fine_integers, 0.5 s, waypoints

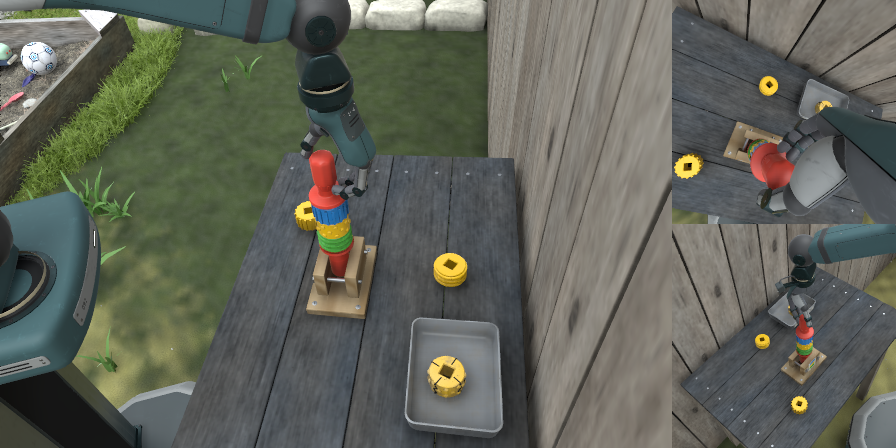R 535 21 1045, -43 43 -80, 56 -57 -60, 50, tips 15 14 124, 21 80 125, 4 79 125. Camera 481 -560 1533, 7 69 -72, 97 -22 -12
53530,2097,104467,-23341,-9618,3244,5030,1506,1421,12437,2118,7961,12527,384,7941,12547

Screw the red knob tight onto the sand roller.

53380,2532,104474,-14887,-22332,7504,5016,1461,1404,12438,2112,7940,12525,386,7962,12552
